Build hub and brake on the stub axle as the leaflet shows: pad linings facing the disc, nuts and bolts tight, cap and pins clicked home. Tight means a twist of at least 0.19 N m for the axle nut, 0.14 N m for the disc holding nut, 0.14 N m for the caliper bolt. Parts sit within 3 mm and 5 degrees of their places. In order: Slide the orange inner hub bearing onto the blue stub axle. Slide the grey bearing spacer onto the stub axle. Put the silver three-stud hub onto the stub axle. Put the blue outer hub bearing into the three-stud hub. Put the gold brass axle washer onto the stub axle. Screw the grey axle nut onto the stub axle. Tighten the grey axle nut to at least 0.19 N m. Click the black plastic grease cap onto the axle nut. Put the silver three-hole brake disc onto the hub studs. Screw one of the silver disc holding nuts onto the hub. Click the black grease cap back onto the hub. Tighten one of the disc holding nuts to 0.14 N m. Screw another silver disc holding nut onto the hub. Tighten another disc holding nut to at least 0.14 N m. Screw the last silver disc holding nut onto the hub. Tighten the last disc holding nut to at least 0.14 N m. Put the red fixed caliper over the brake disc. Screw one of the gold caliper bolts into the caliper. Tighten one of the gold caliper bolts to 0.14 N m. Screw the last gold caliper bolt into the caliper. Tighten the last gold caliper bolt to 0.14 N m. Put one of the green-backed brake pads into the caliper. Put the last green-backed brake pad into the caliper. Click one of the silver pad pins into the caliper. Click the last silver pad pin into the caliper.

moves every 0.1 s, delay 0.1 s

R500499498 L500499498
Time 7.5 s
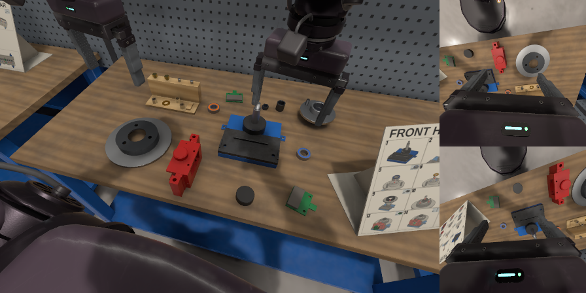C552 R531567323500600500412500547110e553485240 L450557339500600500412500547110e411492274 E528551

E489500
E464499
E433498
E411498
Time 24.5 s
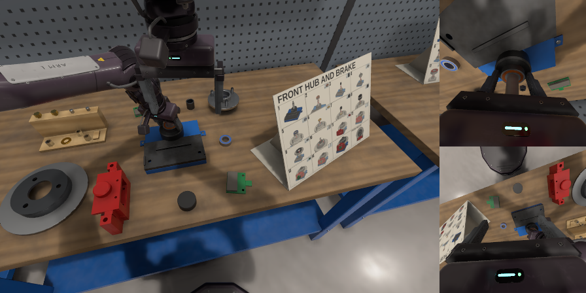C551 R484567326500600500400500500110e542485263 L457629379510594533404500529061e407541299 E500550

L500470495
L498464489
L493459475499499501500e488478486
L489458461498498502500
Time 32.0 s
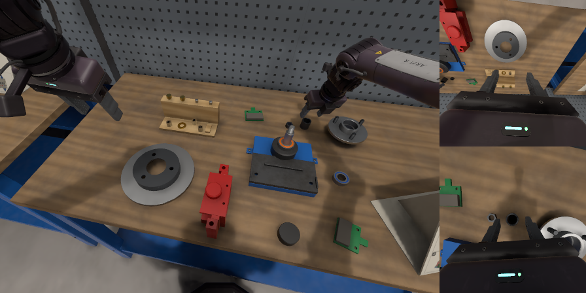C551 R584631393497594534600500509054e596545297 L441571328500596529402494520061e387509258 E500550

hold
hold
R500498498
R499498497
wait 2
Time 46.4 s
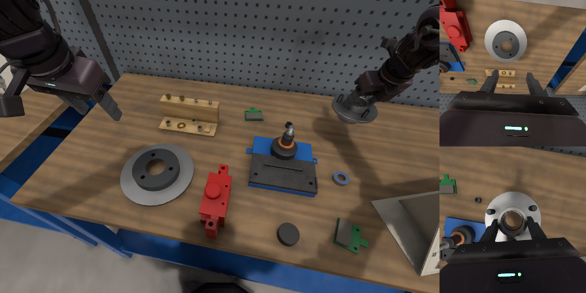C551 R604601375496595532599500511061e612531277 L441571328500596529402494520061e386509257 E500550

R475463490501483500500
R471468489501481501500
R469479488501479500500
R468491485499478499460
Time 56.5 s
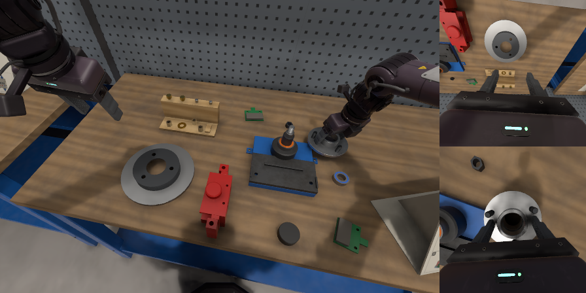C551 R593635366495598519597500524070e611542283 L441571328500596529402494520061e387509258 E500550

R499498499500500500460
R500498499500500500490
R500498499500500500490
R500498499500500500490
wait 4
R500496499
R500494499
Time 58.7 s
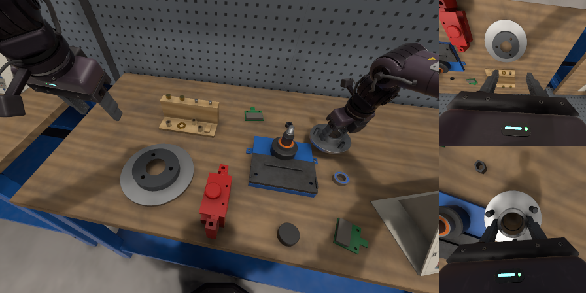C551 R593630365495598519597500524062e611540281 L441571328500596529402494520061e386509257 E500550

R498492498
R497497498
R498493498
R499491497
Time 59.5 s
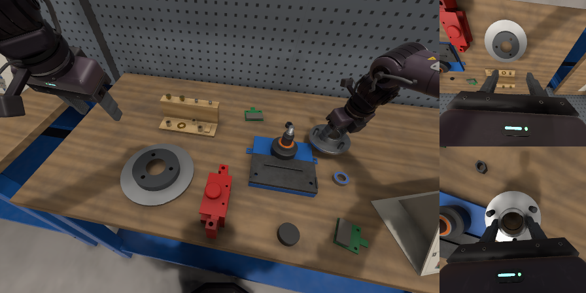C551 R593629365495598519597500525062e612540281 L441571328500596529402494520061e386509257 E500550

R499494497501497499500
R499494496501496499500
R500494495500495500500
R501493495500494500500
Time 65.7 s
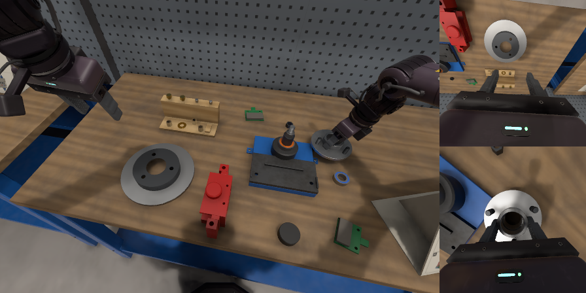C551 R596634361488598517581500558062e615542278 L441571328500596529402494520061e387509257 E500550

R506499489500486499500
R507499488500485499500
R507499488500483499500
R506499489500483500500e502503498
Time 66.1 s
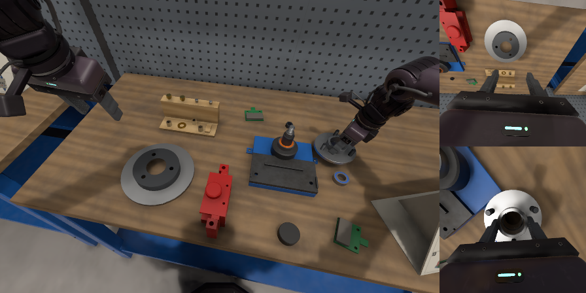C551 R598634358485598513565500576062e616542277 L441571328500596529402494520061e386509258 E500550

R506499489500483500500e502506499
R507499489500484499500e501501499
R506499489500485499500
R505499490500486500500
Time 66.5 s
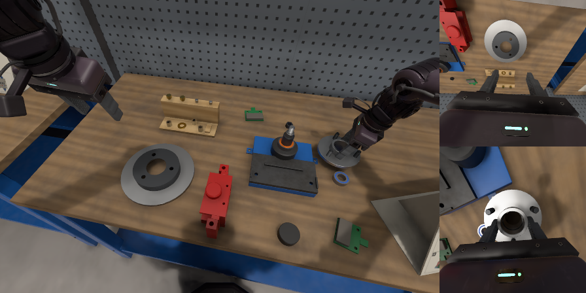C551 R600634354482598509545500589062e617543276 L441571328500596529402494520061e386509258 E500550

R505499491500488500500
R505499491500489499500
R504499492500490499500
R504499493500492499500
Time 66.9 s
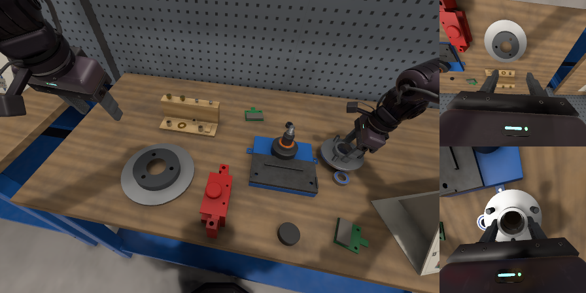C551 R601634352480598506529500596062e617542275 L441571328500596529402494520061e387509258 E500550

R504499493501493500500
R503499494500494500500
R502499495500495499500
R502499496
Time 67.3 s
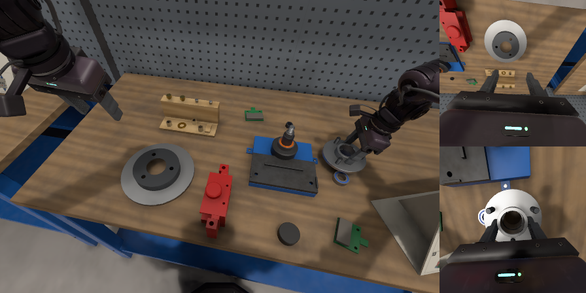C551 R602634350480598504520500598061e617541275 L441571328500596529402494520061e386509258 E500550

R501500497500498500500
R501500497
hold
hold
R500499499500500500500
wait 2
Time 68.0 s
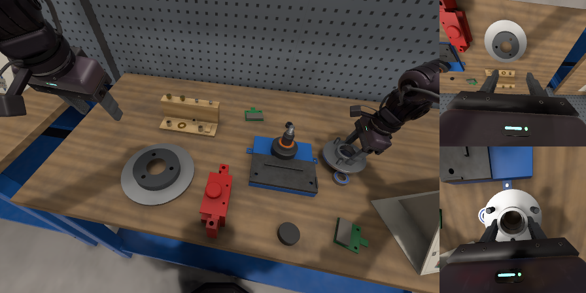C551 R602634350479598504518500598061e617541276 L441571328500596529402494520061e387509258 E500550

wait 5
R500499499500500500522
R500499498
R501499498501500499500
hold
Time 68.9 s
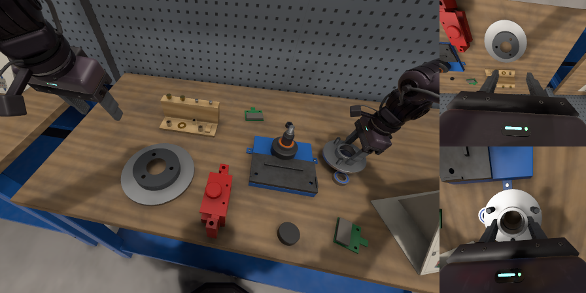C551 R602634350480598504518500598077e617541275 L441571328500596529402494520061e387509258 E500550

hold
R499499498
hold
hold
R499492499
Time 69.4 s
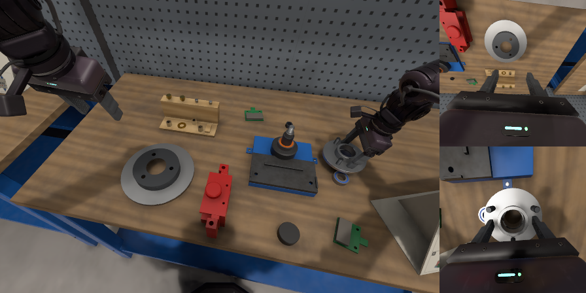C551 R602634350480598505518499598083e618541275 L441571328500596529402494520061e386509258 E500550

R499483499
R499475498
R498468498
R493460496502501497500
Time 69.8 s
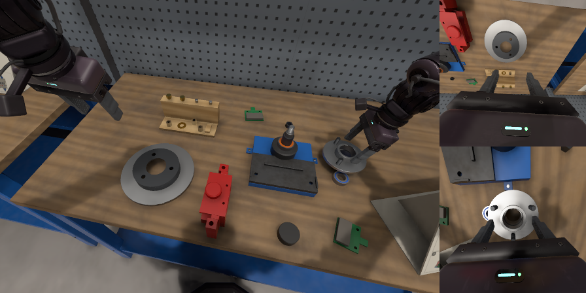C551 R602624350480598505518499598083e618538273 L441571328500596529402494520061e386509258 E500550

R488455494505502495500
R484450491508503494500
R482448490508503493500
R481448491508503493500e502485486
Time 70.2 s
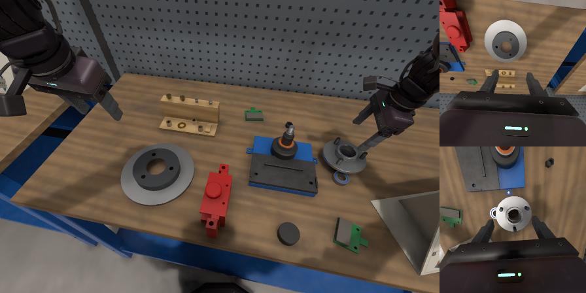C551 R596603347489598516522487597083e622534264 L441571328500596529402494520061e386509258 E500550

R482450492508503494500e498479488
R484456492507503495500e497481491
R487464493506502495500e495481494
R491474495504501497500e495483496
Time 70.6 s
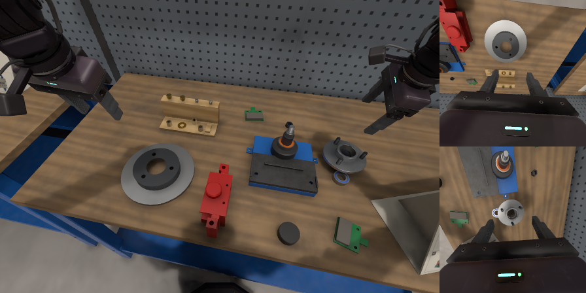C551 R589584344499596527524474593083e621526259 L441571329500596529402494520061e387509258 E500550

R494483496503501498500e496489498
R497491498e497494500
hold
hold
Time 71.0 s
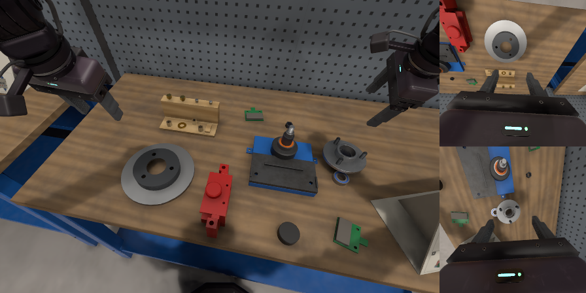C551 R588579343501595530524471593083e620523258 L441571329500596529402494520061e387509258 E500550

hold
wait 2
R500497498 L499497498
R500491499e499490502 L499491499e501491502
R499483499e499481502 L500483499e501482502
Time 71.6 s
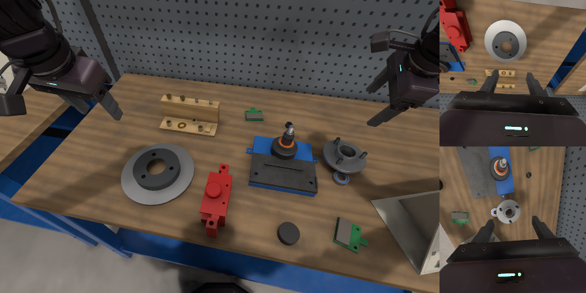C551 R588579343501595530524471593083e620522258 L441570328500596529402494520061e387508258 E500550

R499476499e498476502 L500477499e502477502
R500473498e498476502 L499474498e502477501
R500474498e498477503 L499474498e502478502
R499478499e498478503 L500478499e501479502
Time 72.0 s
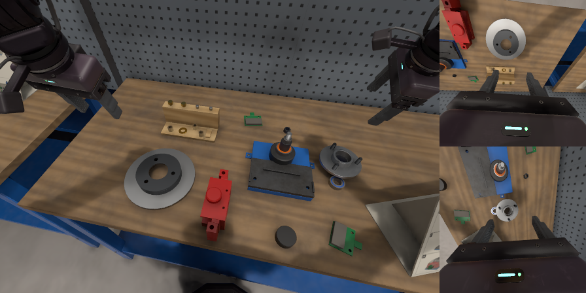C551 R588578343501595530524471593083e620521258 L441569328500596529402494520061e387508258 E500550

R499481499e499479503 L500482499e501480502
R500485499e500481502 L499486499e500481503
Le500489502
hold
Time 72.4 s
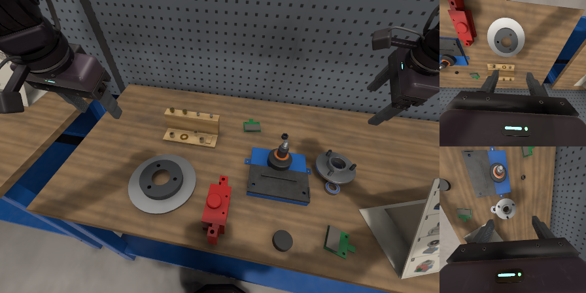C551 R588579343501595530524471593083e620523258 L441571329500596529402494520061e387509258 E500550

hold
R499498499 L500498499
hold
hold
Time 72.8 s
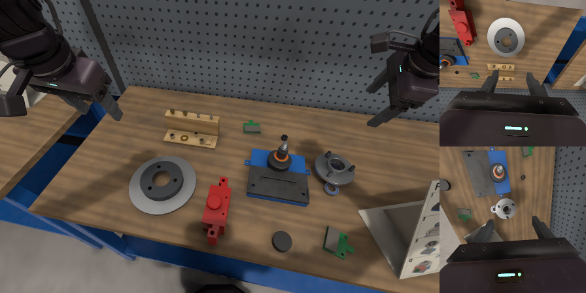C551 R588579343500595530524471593083e620523258 L441571328500596529402494520061e387509258 E500550

B499495500
B497486500
B495475500
B493466500
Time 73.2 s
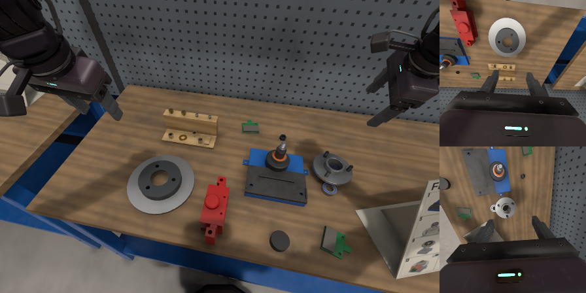C551 R589579343501595530524471593083e623523257 L442571328501596529402495520061e389509257 E500550

B491458499
B490451499
B489446500
B488444500
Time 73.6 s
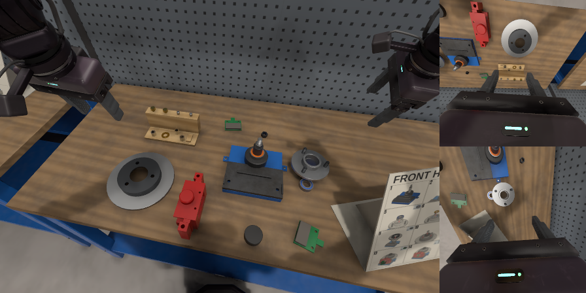C551 R588579343501595530524471593083e621523257 L441571328500596529402494520061e387509258 E500550

B487442500
B488442500
B488444500
B489447499
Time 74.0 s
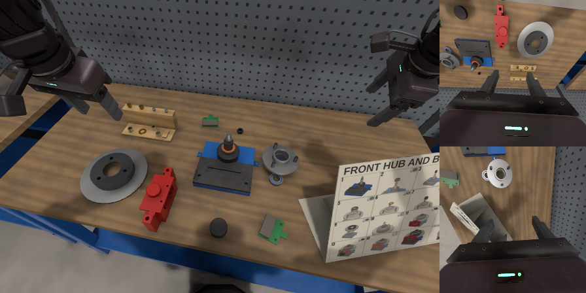C551 R588579343500595530524471593083e620523258 L441571328500596529402494520061e386509258 E500550

B490452499
B492460500
B493468500
B495477500
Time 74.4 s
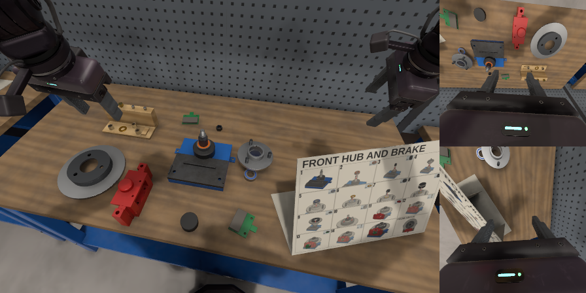C551 R587580343500595530524471593083e619522258 L440571329500596529402494520061e385509258 E500550

B497487500
hold
hold
hold
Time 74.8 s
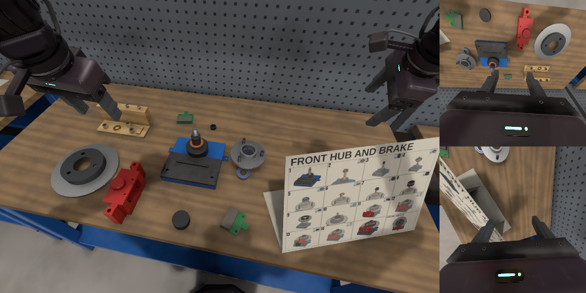C551 R587579343500595530524471593083e620522258 L440571329500596529402494520061e386510258 E500550

hold
hold
R497506500499499501500 L505502500500506501500
R490515504498498503500 L508507503499514503523
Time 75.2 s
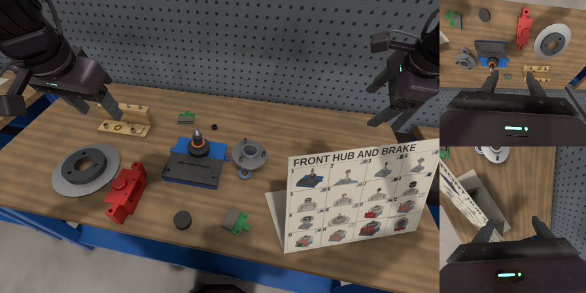C551 R587580344500596529524472593083e620523258 L442571329501596529403493523061e386509259 E500550

R482525509497497505500 L511513507499523505500
R476532512496496506500 L515517510499531506500
R472539514495496508500 L519520512499539506500e511497516
R468545515495495509500 L522522512499544507500e514496518
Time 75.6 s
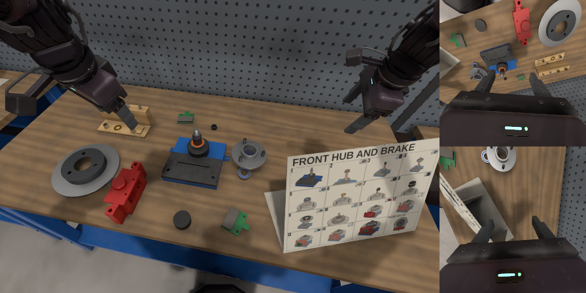C551 R578595349489597523521480596083e618525266 L449579333505596526425487564084e390508264 E500550

R468547515495494510500 L524523511500545507500e515497520
R468547515495495510500e488521532 L524523512501545506500e513504524
R467547515496495510500e485524532 L523523512502546505500e512509526
R466547516496495511500 L523524512503546505500e514507524
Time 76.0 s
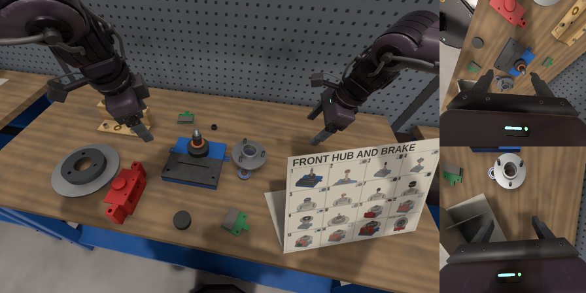C551 R563616356474596513515491598083e612532279 L459589339512597520485482597084e396509274 E500550

R467546516496495511500 L523523512504546504500e517504522
R469545515496495510500 L523523512504546503500e516510524
R474541512497495508500 L523523512505545503500e516512525
R480535509499497506500 L523523513507545503500
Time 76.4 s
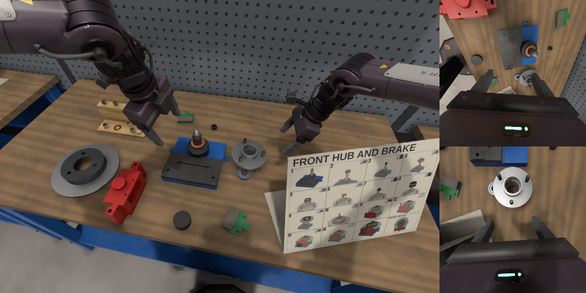C551 R550636363460591504508499600083e602543292 L470600345519597515552477582084e403513283 E500550

R489526504500499504500 L524523513508546502500e518513523
R496518500 L524523511508546501500e519515522
R499508499 L524523511508545501500e519516522
L523523512509545501500e521516521
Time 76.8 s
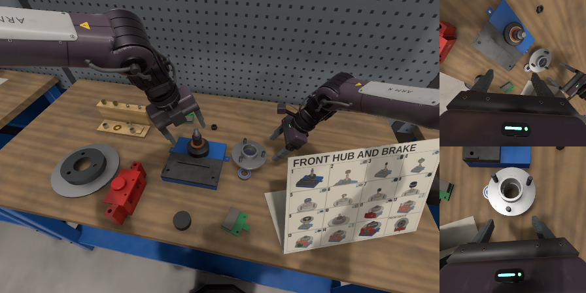C551 R547645364456590503507500600083e599548295 L481611351525596510593473526084e411518292 E500550

L523523513510545500500e522516519
L523523513511545499500e523519519
L523523513512545498500e521522518
L523523512512545497500e523522517
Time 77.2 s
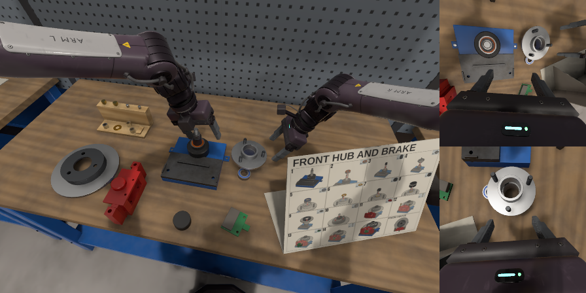C551 R547645364456590503507500600083e599548294 L491621357532595505586474457084e420526300 E500550

L523523512513544497500e524522515
L523523513514544497500e526524514
L523524513515544496500e527527513
L522523512515542495500e526528511
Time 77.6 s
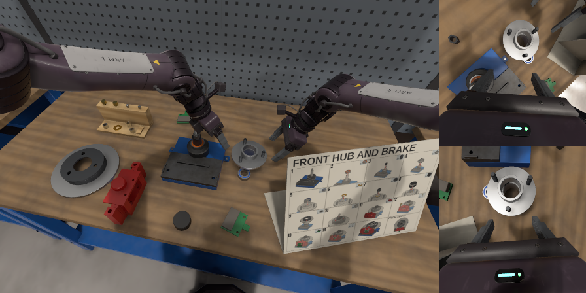C551 R547645364456590503507500600083e599548294 L502632363539592500537485409084e431535306 E500550

L518523510514536496500e524526508
L515522508512529496500e522526506
L509520504507518498500e517524505
L502516500503507499500e511517502
